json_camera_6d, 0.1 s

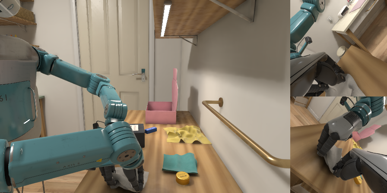R -24 264 514, 15 97 21, 12 -22 97, 0, tips 15 43 124, 22 51 126, 5 42 123. L -106 260 540, 14 98 13, 13 -15 98, 1, tips 14 -34 125, 21 -50 126, 4 -51 126. Base. Camera 378, 0 -98 -19
{"right": {"position": [-0.024, 0.264, 0.514], "rotation": [-0.981, 0.119, 0.154, 0.124, -0.224, 0.967], "gripper": 0.000, "thumb": [0.015, 0.043, 0.124], "index": [0.022, 0.051, 0.126], "middle": [0.005, 0.042, 0.123]}, "left": {"position": [-0.106, 0.260, 0.540], "rotation": [-0.982, 0.118, 0.149, 0.131, -0.151, 0.980], "gripper": 0.001, "thumb": [0.014, -0.034, 0.125], "index": [0.021, -0.050, 0.126], "middle": [0.004, -0.051, 0.126]}, "base": [0.000, 0.000, 0.000]}

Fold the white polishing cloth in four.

{"right": {"position": [-0.024, 0.265, 0.513], "rotation": [-0.981, 0.120, 0.154, 0.124, -0.224, 0.967], "gripper": 0.000, "thumb": [0.018, 0.059, 0.116], "index": [0.020, 0.041, 0.120], "middle": [0.005, 0.048, 0.123]}, "left": {"position": [-0.106, 0.261, 0.539], "rotation": [-0.982, 0.118, 0.149, 0.130, -0.151, 0.980], "gripper": 0.000, "thumb": [0.015, -0.040, 0.123], "index": [0.021, -0.052, 0.126], "middle": [0.004, -0.055, 0.125]}, "base": [0.000, 0.000, 0.000]}
